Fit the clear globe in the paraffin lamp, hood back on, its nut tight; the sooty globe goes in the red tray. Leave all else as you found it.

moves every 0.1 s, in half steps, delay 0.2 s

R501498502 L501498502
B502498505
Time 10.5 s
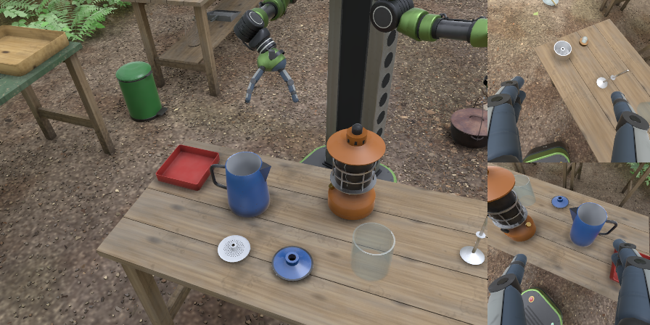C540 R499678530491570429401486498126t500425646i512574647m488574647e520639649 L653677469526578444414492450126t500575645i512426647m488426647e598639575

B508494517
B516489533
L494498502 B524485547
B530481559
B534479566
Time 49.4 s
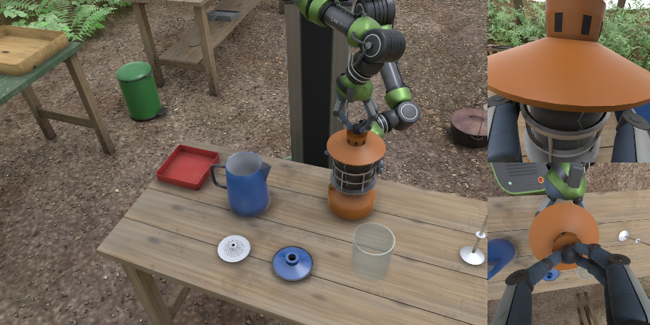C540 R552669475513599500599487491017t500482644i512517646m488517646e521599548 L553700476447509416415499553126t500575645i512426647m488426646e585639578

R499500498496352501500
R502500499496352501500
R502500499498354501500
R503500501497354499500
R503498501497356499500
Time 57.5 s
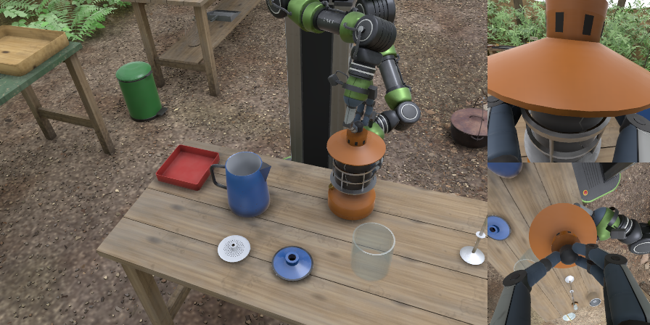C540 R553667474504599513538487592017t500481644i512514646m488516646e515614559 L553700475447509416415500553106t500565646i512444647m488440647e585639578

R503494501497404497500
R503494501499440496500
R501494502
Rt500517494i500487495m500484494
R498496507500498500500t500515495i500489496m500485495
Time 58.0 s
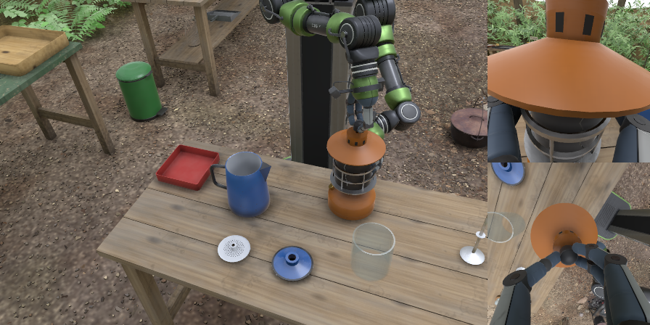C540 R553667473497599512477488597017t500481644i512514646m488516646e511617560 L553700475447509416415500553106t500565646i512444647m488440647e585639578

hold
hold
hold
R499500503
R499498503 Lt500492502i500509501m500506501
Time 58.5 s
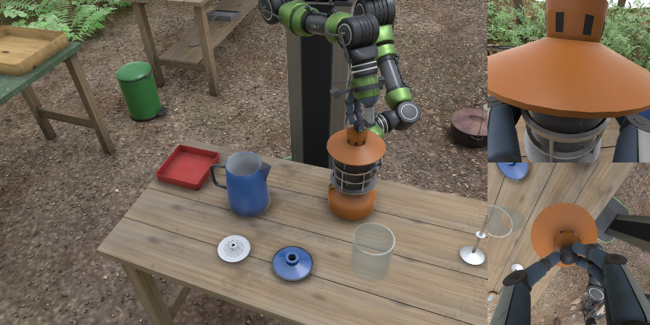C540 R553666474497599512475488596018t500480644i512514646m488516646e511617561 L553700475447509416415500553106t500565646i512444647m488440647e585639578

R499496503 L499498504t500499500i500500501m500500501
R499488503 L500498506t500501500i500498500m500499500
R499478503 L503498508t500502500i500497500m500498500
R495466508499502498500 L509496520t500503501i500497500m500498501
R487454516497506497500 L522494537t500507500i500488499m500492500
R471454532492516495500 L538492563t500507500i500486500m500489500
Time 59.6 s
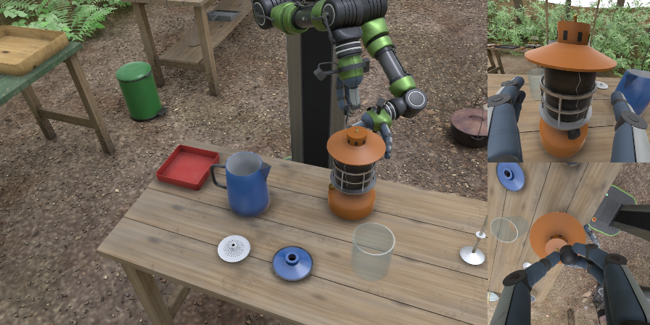C540 R544658484505600502492498600018t500480644i512514646m488516646e503628574 L565697492446512417416499554126t500575646i512426647m488426647e578637590

R414554602484532491500 L557398511549506471500
R416560601485530493500 L539378484557502469500
R418564601485528493500 L514370467560496467500
R419566600485528495500t500517494i500488496m500483493 L489372457560488467500
R420570602485528495500t500515495i500490496m500485494 L462386454559480468500
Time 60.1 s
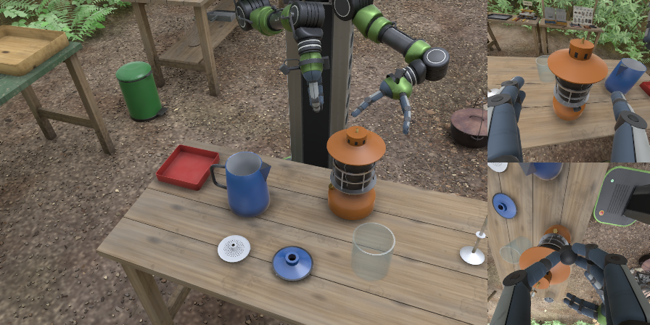C540 R525670506512598487518511598017t500480644i512513646m488516646e488638603 L575675494451553431417496556126t500575646i512426647m488426647e572636596

R422572601485528495500 L442404451557472469500
R424574600485526495500 L424430455553466470500
R425574598485528495500 L415456459548460474500
R425576598485528495500 L418480468539462479500
R428578599483530495500 L430496477531468485500
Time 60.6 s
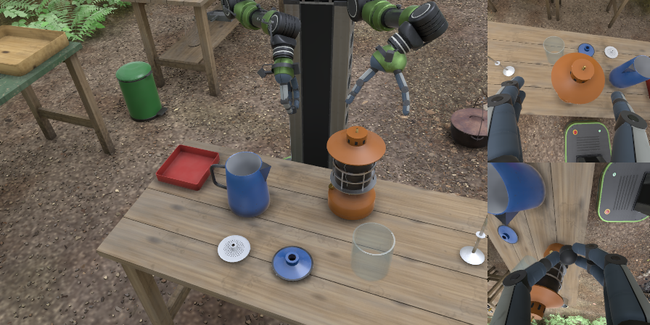C540 R509685525512596474538520590018t500480644i512514646m488516646e475637632 L563660484479584451406497535126t500575646i512426647m488426647e584638590

R431576596483530495500 L450506484520478491500
R439568588482530496500 L471508491511488494500
R450556574483528495500
R465540555487522498500 L498504501502498499500
R479526535491514499500
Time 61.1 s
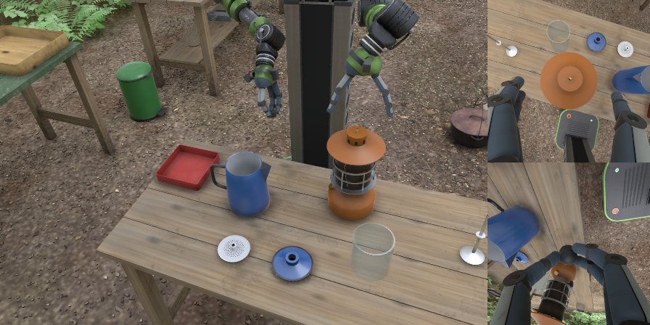C540 R495700543508592461556528578018t500480644i512514646m488516646e464630651 L555661482491591459403500523126t500575646i512426647m488426647e586639582

hold
hold
hold
L501498502
hold
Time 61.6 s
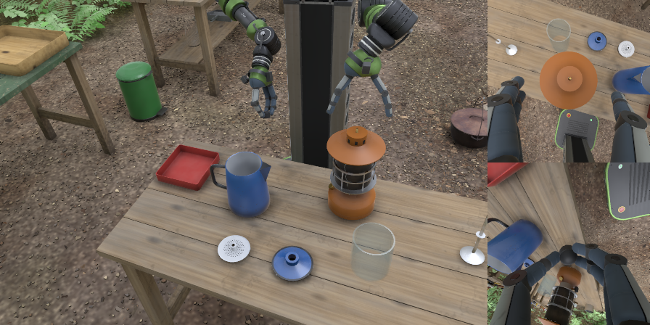C540 R493702546506591458559530575018t500480644i512514646m488516646e461628653 L555662482491591459403500522126t500575646i512426647m488426647e586639581

hold
hold
hold
R502500499
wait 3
L500504500t500496500i500504500m500505500
L501510496t500488500i500512500m500512500
L499522492
L498530488t500490499i500511499m500510499
L496542484t500490499i500511499m500510499
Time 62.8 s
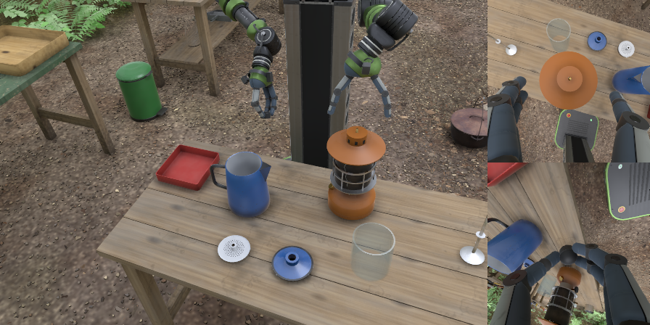C540 R494702546506591458559530575018t500480644i512514646m488516646e461628653 L555663481491591459403500522112t500566646i512436647m488436647e586639581

L498548482t500489500i500511500m500511500
L497550480t500488500i500512500m500512500
L498544482t500488500i500513500m500512500
L497536486t500489500i500512500m500512500
L498526490t500498500i500502500m500502500
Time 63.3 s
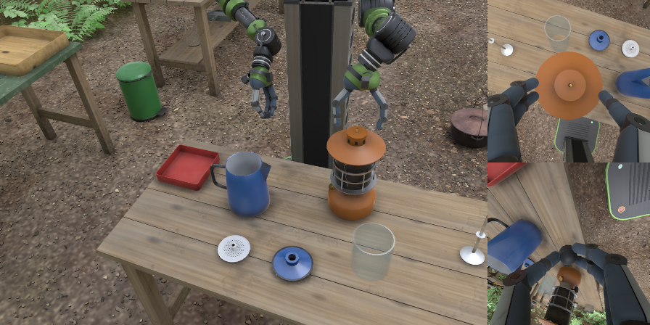C540 R494702546506591458559530575018t500480644i512514646m488516646e461628653 L554672477491591459403500522079t500549646i512453646m488452647e586639580

Rt500516494i500491497m500484493 L498516494t500490499i500507500m500508500
L499510496t500499500i500501500m500501500
Lt500491499i500508499m500508499
Lt500499500i500501500m500501500
hold
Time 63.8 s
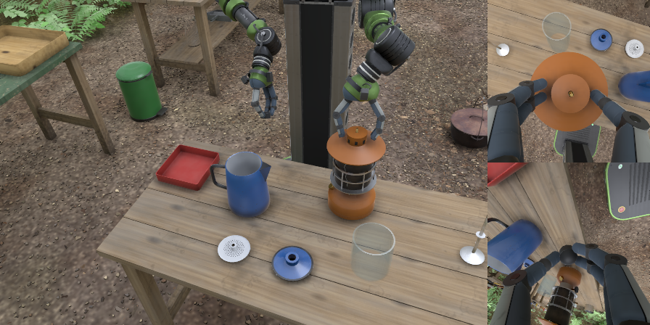C540 R494702546506591458559530575018t500480644i512514646m488515646e461628653 L554676475491591459403500522064t500541645i512460646m488460647e586639579

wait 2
Lt500496500i500504500m500504500
Lt500495500i500505500m500505500
Li500505500m500505500
Lt500501500i500505500m500505500
Lt500501500i500505500m500505500
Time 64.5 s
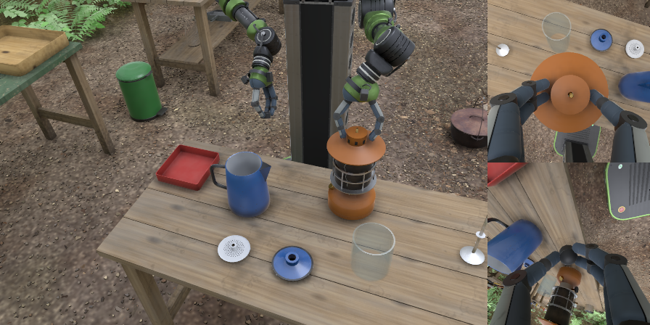C540 R494702546506591458559530575018t500480644i512514646m488515646e461628653 L554676475491591459403500522054t500536645i512465646m488464647e586639579

Li500505500m500505500
Li500505500m500505500
Li500505500m500505500
Lt500499500i500501500m500501500
Lt500490499i500505499m500505499
Lt500481496i500511497m500511497
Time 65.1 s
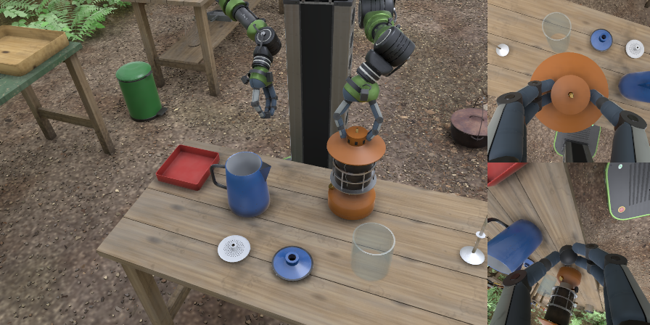C540 R494702546506591458559530575018t500480644i512514646m488515646e461628653 L554676475491591459403500522049t500538645i512472647m488471647e586639579

Lt500476494i500516495m500516495
Lt500479494m500517495
Lt500478494i500518495m500519495
L501494502
L501486502
L503474501
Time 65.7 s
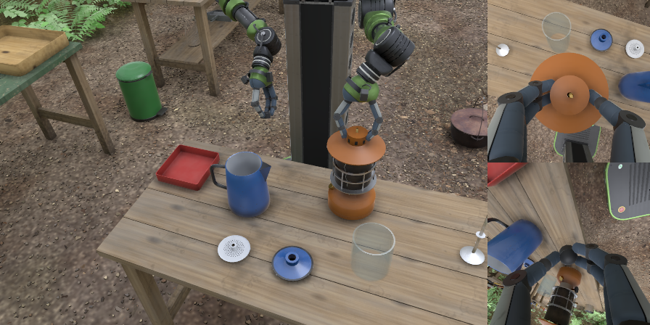C540 R494702546506591458559530575018t500480644i512514646m488515646e461628653 L554677475491591459403500522045t500534645i512472646m488471647e586639579

L503456501
L503438501
L508422497500498500500
L519414493500496500500
L540416481500492500500
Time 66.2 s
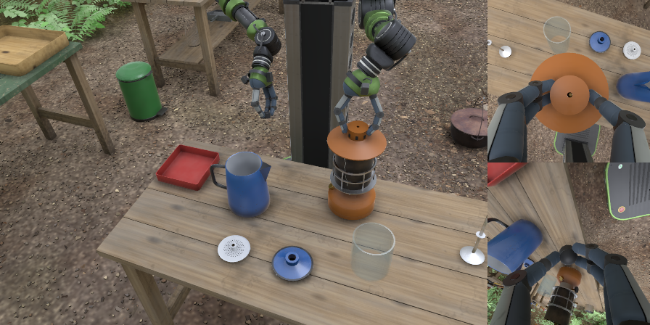C540 R493702546506591458559530575018t500480644i512514646m488515646e461628653 L554667475491591459402500522045t500534645i512472646m488471647e586639577

L561428469500488500500
L586454456500482500500
L604482447500480500500
L610520445500478500500
L608550446500478500500
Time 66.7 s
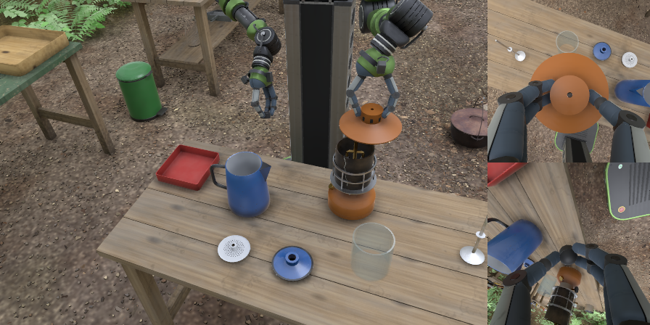C540 R493702546506591458559530575018t500480644i512514646m488515646e461628653 L567655468494591458401500513045t500534645i512472646m488471647e586639568

L595580452499478498500
L585600458499478498500
L570616466499480498500
L560626472497482499500
L549634478497482499500
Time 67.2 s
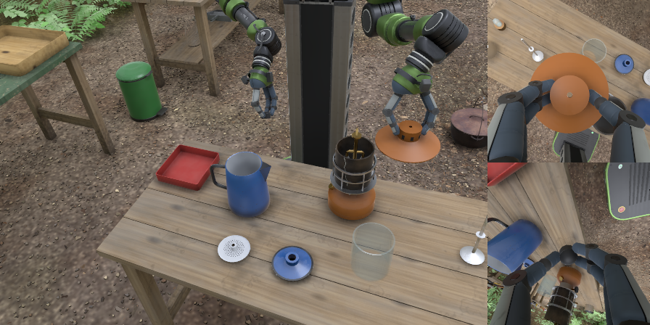C540 R494702545506591458559530575018t500480644i512514646m488515646e461628653 L587671458500591459400500498045t500534645i512472646m488471647e588638564

L543638482499482498500
L536640487499480498500
L528642490500480500500
L521644492500480500500
L518642496499482498500
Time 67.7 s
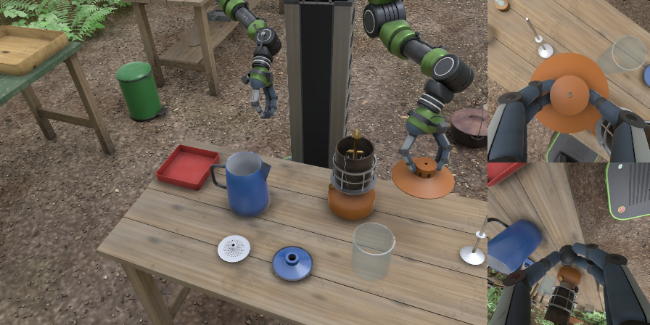C540 R494702545506591458559530575018t500480644i512514646m488515646e461628653 L595696453506591459401500486045t500534645i512472646m488471647e589638562

L512632498497484499500
L509620501497486499500
L505600502
L501578504500494500500
L499556504
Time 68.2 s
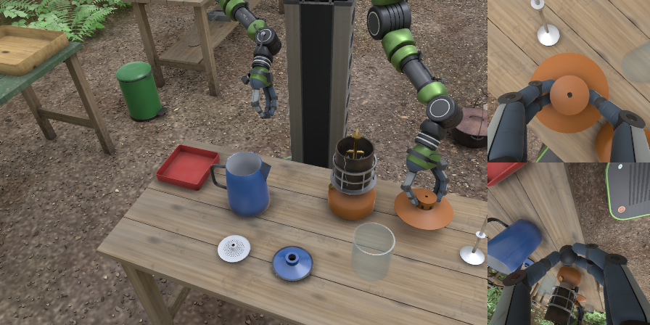C540 R494702545506591458559530575018t500480644i512514646m488515646e461628653 L599726452511591459403500474045t500534645i512472646m488471647e591636554

L499536503
L499522504
L501512502
hold
hold
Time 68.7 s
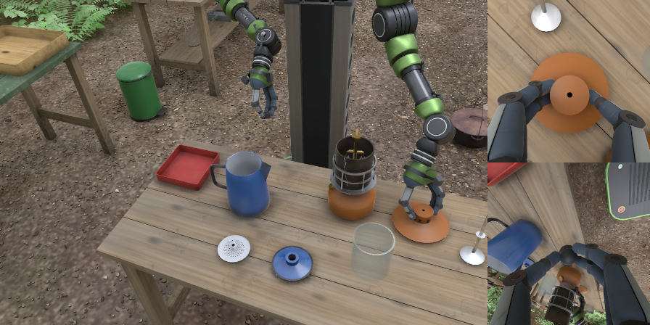C540 R494702545506591458559530575018t500480644i512514646m488515646e461628653 L599734452511591459404500473045t500534645i512472646m488471647e592635548

L499500503
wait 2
Lt500489498i500509498m500510498
Lt500501500i500501500m500501500
L499496504t500501500i500499500m500499500
L499494504t500502500i500497500m500497500
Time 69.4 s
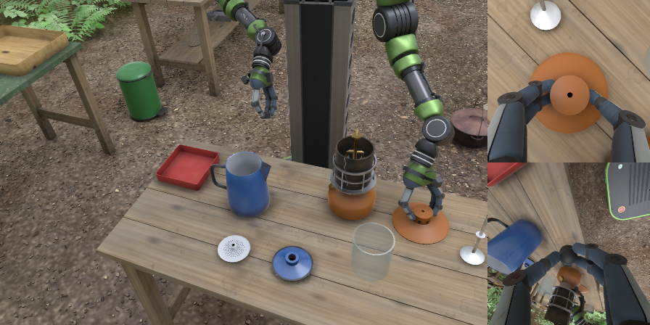C540 R494702545506591458559530575018t500480644i512514646m488515646e461628653 L599735452512591460404500473047t500536645i512472647m488471647e592635548

L498480511t500502500i500496500m500496500
Rm500483492 L497464516t500507500i500488500m500489500
L498438529498504501500t500517500i500482500m500482500
L503416537498508501500t500523501i500476500m500476500
L507396549499514503500t500526501i500473500m500474500
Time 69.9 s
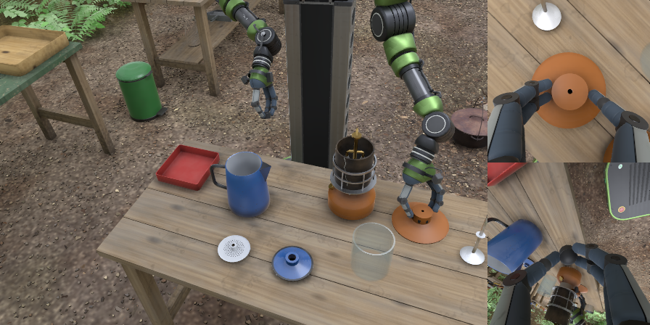C540 R494702545506591458559530575018t500480644i512514646m488515646e461628653 L598730454511591459404500473066t500544645i512461647m488460647e591637554

L511384553497520503500t500521500i500477500m500478500
L511376560498528505500t500515499i500483499m500483499
L506372564496532506500i500489499m500489499
L495370568495534504500
L481374571495534504500
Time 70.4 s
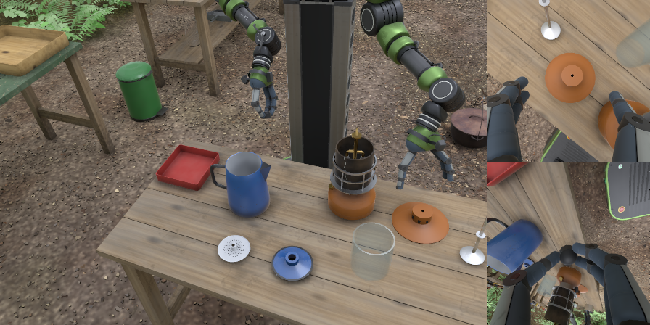C540 R494702546506591458559530575018t500480644i512514646m488515646e461628653 L599704466501590456401496490126t500575645i512427646m488427647e587639570

L462378571494534502500
L446386569494534502500
L425400564496534499500
L408414557496532499500
L389436545496528499500
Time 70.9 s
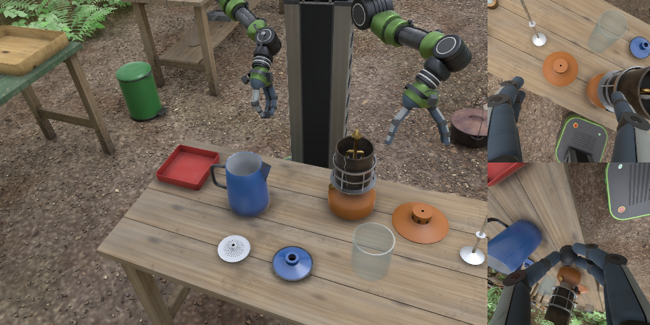C540 R494702546506591458559530575018t500480644i512514646m488515646e461628653 L589681480490588454401496514126t500575645i512426646m488426646e583639582

L376456533495524498500
L370480518495520498500
L376498505495516498500
L396512495497510497500
L420518491497506499500
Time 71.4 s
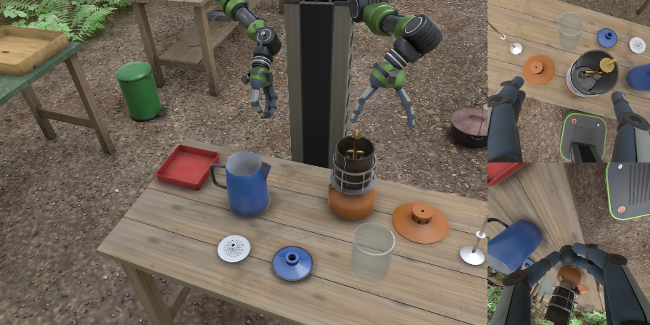C540 R494702546506591458559530575018t500480644i512514646m488515646e461628653 L567674485485587453404499528126t500575645i512426646m488426646e584638591

L450516491
L474510493
hold
hold
hold
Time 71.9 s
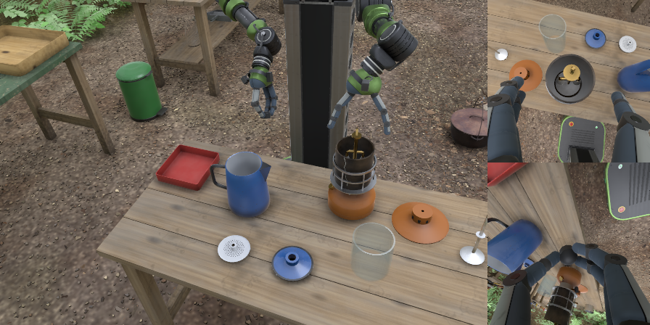C540 R494702546506591458559530575018t500480644i512514646m488515646e461628653 L556677483484587453405500531126t500575645i512426646m488426646e587638589

L501500502
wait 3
L500504500t500495500i500505500m500505500
L499510496t500494500i500506500
L497520491i500505500m500505500
L493530488t500497501i500502501
L491540482t500492502i500506501m500506501
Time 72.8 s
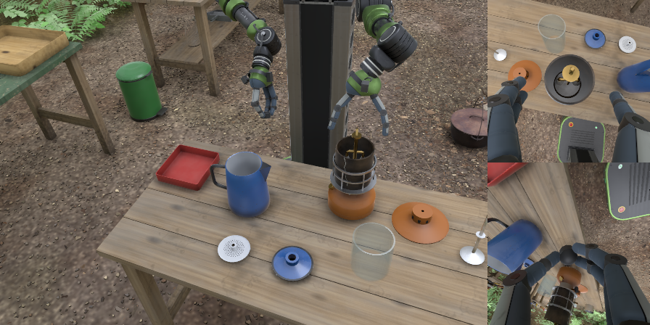C540 R494702546506591458559530575018t500480644i512514646m488515646e461628653 L556678482484587452405499531122t500570645i512431647m488431647e587638589

L491546480t500499500i500501500m500501500
L492546477
L492542479
L494534483
L495524487t500501500
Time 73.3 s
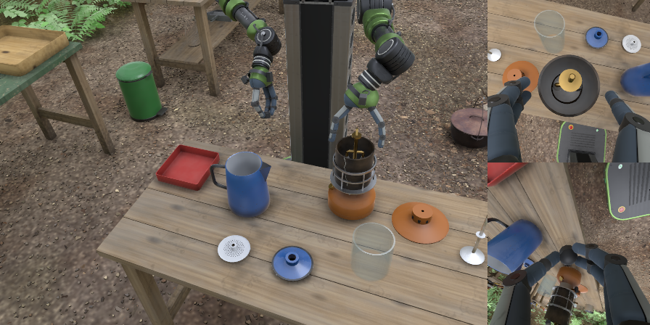C540 R494702546506591458559530575018t500480644i512514646m488515646e461628653 L554686478484587453405499531116t500567646i512434647m488434647e587638585

L497514492
L499510496
hold
hold
hold
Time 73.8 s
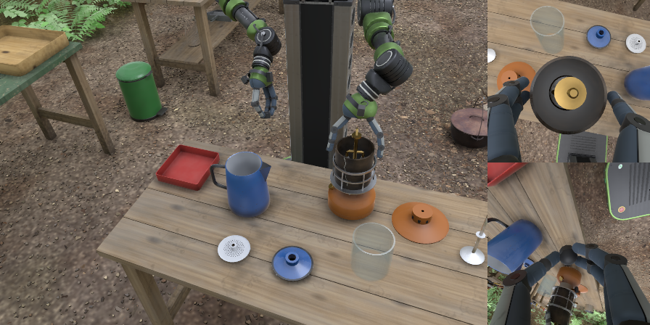C540 R494702546506591458559530575018t500480644i512514646m488515646e461628653 L553691476484587453405499531118t500569646i512433647m488433647e586639583

hold
Lt500495500i500505500m500504500
hold
Lm500504500
Lt500496500i500504500m500504500
Lt500496500i500504500m500504500
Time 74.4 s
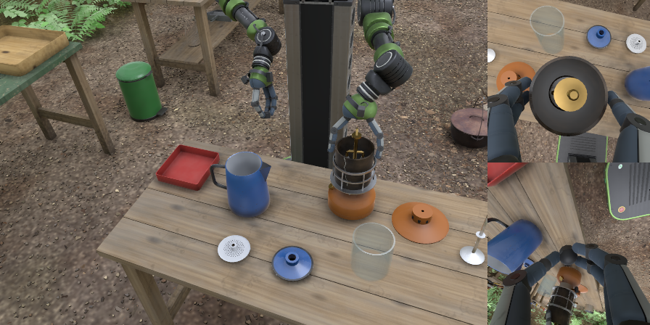C540 R494702546506591458559530575018t500480644i512514646m488515646e461628653 L553691476484587453405499531107t500563646i512439647m488438647e586639583

Lt500496500i500504500m500504500
Lt500496500i500504500m500504500
Lt500496500i500504500m500504500
Lt500501500i500499500m500504500
Lt500497500i500502500m500502500
Lt500491501i500506501m500505501
Lt500485501i500511501m500509501
Lt500485501i500511501m500511501
L501496502t500485501i500513501m500512501
L501492502m500513501
L501484502
L501470502
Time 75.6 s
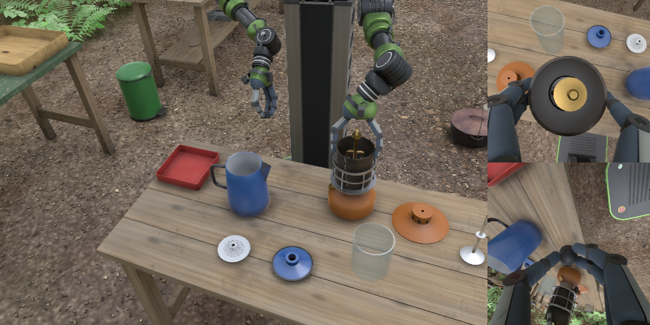C540 R494702546506591458559530575018t500480644i512514646m488515646e461628653 L553691476484587453405500531097t500557646i512443647m488443647e586639583

L501452502
L501434502
L501418502
L503408501
L503404501
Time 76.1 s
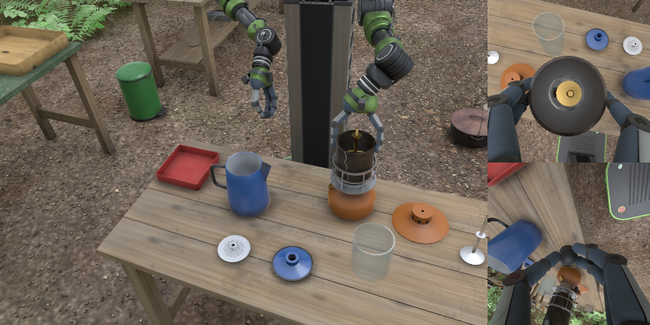C540 R494702546506591458559530575018t500480644i512514646m488515646e461628653 L553683476484587453405499531097t500557646i512443647m488443647e586639583

L503402501
L500400500
L500400500
L501400502
L497402503500502500500
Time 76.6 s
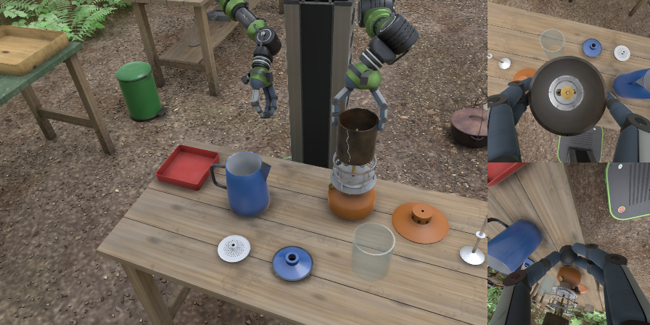C540 R494702546506591458559530575018t500480644i512514646m488515646e461628653 L553661476484587453405499530097t500557646i512443647m488443647e586639579

L490404508500504500500
L473414514500508500500
L451430524500514500500
L425452534500520500500
L401476545500524500500
